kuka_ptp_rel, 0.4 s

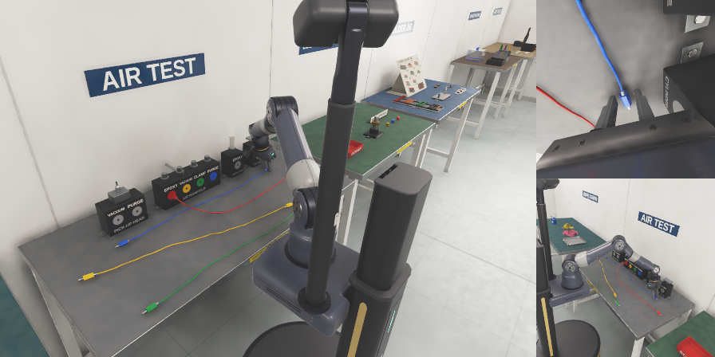R joints 31 65 52 -19 55 69, 575 -382 16, -1 -31 -95, 100 -1 0, 32. Torso joints 526. Base. Camera -366 724 800, 56 -66 -50, -75 -66 3

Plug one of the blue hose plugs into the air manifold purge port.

PTP_REL {A1 0.03, A2 0.07, A3 -0.15, A4 0.02, A5 0.15, A6 -0.07}
GRIP(0.3)
